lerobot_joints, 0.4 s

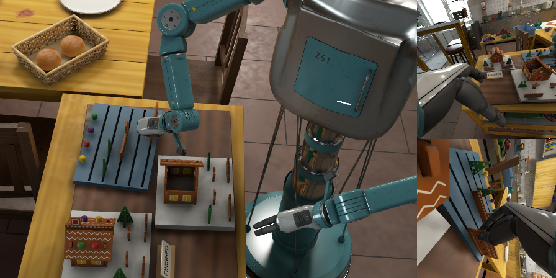R joints 44 53 -91 86 34 -94 107, 290 -466 80, -50 -23 -83, 42 -91 0, 1, tips 15 38 124, 21 54 126, 4 54 125. L joints 61 31 -77 78 94 -41 2, 499 45 242, -30 -40 -87, -79 61 -1, 96, tips 15 12 123, 21 -106 124, 4 -106 125. Torso joints 443. Base. Camera 1497 279 1624, -61 -28 -74, -49 87 8
{"right_j1.pos": 43.8, "right_j2.pos": 52.6, "right_j3.pos": -90.5, "right_j4.pos": 86.5, "right_j5.pos": 33.7, "right_j6.pos": -94.1, "right_j7.pos": 107.3, "right_grip.pos": 1, "right_thumb_x.pos": 15.1, "right_thumb_y.pos": 37.9, "right_thumb_z.pos": 124.2, "right_index_x.pos": 21.0, "right_index_y.pos": 54.0, "right_index_z.pos": 125.8, "right_middle_x.pos": 4.3, "right_middle_y.pos": 54.1, "right_middle_z.pos": 125.2, "left_j1.pos": 61.4, "left_j2.pos": 31.2, "left_j3.pos": -76.6, "left_j4.pos": 77.6, "left_j5.pos": 93.8, "left_j6.pos": -41.3, "left_j7.pos": 2.5, "left_grip.pos": 100, "left_thumb_x.pos": 15.1, "left_thumb_y.pos": 12.0, "left_thumb_z.pos": 123.1, "left_index_x.pos": 21.2, "left_index_y.pos": -105.6, "left_index_z.pos": 124.2, "left_middle_x.pos": 4.1, "left_middle_y.pos": -106.2, "left_middle_z.pos": 125.3, "t1.pos": 442.6, "forward.pos": 0.0, "left.pos": 0.0, "turn_left.pos": 0.0}

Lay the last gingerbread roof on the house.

{"right_j1.pos": 47.2, "right_j2.pos": 57.8, "right_j3.pos": -88.7, "right_j4.pos": 99.0, "right_j5.pos": 33.4, "right_j6.pos": -102.0, "right_j7.pos": 106.8, "right_grip.pos": 0, "right_thumb_x.pos": 16.1, "right_thumb_y.pos": 50.6, "right_thumb_z.pos": 119.6, "right_index_x.pos": 20.1, "right_index_y.pos": 44.3, "right_index_z.pos": 122.0, "right_middle_x.pos": 4.8, "right_middle_y.pos": 48.5, "right_middle_z.pos": 122.9, "left_j1.pos": 61.4, "left_j2.pos": 31.2, "left_j3.pos": -76.6, "left_j4.pos": 77.6, "left_j5.pos": 93.8, "left_j6.pos": -41.3, "left_j7.pos": 2.4, "left_grip.pos": 100, "left_thumb_x.pos": 15.1, "left_thumb_y.pos": 12.0, "left_thumb_z.pos": 123.1, "left_index_x.pos": 21.2, "left_index_y.pos": -105.6, "left_index_z.pos": 124.2, "left_middle_x.pos": 4.1, "left_middle_y.pos": -106.2, "left_middle_z.pos": 125.3, "t1.pos": 442.7, "forward.pos": -0.1, "left.pos": 0.0, "turn_left.pos": 0.0}
